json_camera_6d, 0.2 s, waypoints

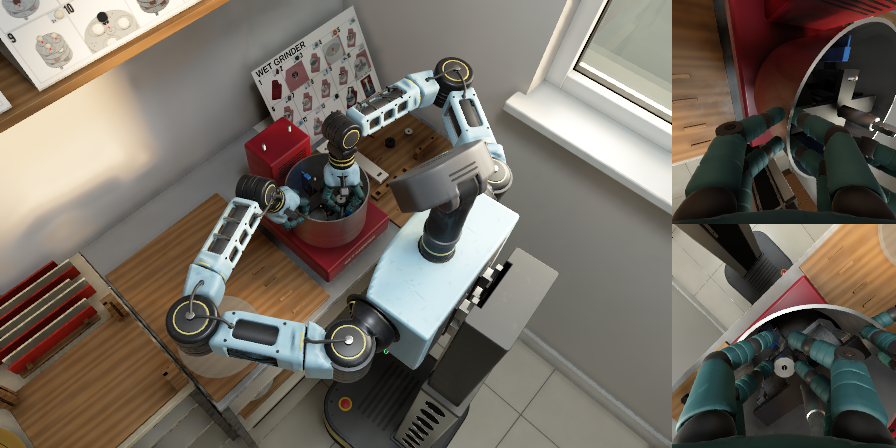R 14 -53 1306, 1 67 74, -100 6 -4, 13, tips 19 -17 129, 19 12 128, -19 19 131, -19 -19 131. L -97 -28 1304, 31 18 93, 63 -78 -6, 0, tips 19 8 131, 19 -6 130, -19 -6 130, -19 7 130. Base. Camera 1311, 1 -52 -85
{"right": {"position": [0.014, -0.053, 1.306], "rotation": [0.073, 0.738, -0.671, -0.997, 0.061, -0.042], "gripper": 0.013, "thumb": [0.019, -0.017, 0.129], "index": [0.019, 0.012, 0.128], "middle": [-0.019, 0.019, 0.131], "ring": [-0.019, -0.019, 0.131]}, "left": {"position": [-0.097, -0.028, 1.304], "rotation": [-0.716, -0.603, 0.353, 0.626, -0.778, -0.060], "gripper": 0.000, "thumb": [0.019, 0.008, 0.131], "index": [0.019, -0.006, 0.130], "middle": [-0.019, -0.006, 0.130], "ring": [-0.019, 0.007, 0.130]}, "base": [0.000, 0.000, 0.000]}

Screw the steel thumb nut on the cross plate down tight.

{"right": {"position": [0.019, -0.054, 1.306], "rotation": [0.342, 0.690, -0.638, -0.938, 0.289, -0.190], "gripper": 0.031, "thumb": [0.019, -0.024, 0.131], "index": [0.019, 0.024, 0.130], "middle": [-0.019, 0.024, 0.132], "ring": [-0.019, -0.024, 0.132]}, "left": {"position": [-0.098, -0.028, 1.303], "rotation": [-0.716, -0.602, 0.353, 0.623, -0.780, -0.066], "gripper": 0.000, "thumb": [0.019, -0.011, 0.121], "index": [0.018, 0.019, 0.115], "middle": [-0.020, 0.019, 0.114], "ring": [-0.019, -0.025, 0.105]}, "base": [0.000, 0.000, 0.000]}
